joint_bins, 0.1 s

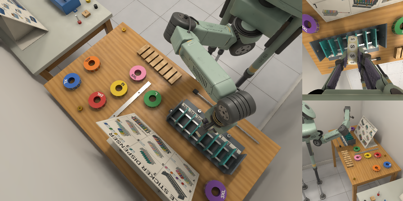R joints 36 118 -72 96 -59 103 82, 653 152 208, -1 -1 -100, -23 -97 1, 24. Torso joints 580. Base. Camera 896 109 904, -22 -26 -94, -70 72 -3

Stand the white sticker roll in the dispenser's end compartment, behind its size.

114 128 123 122 127 127 127 1 128 128 128 128
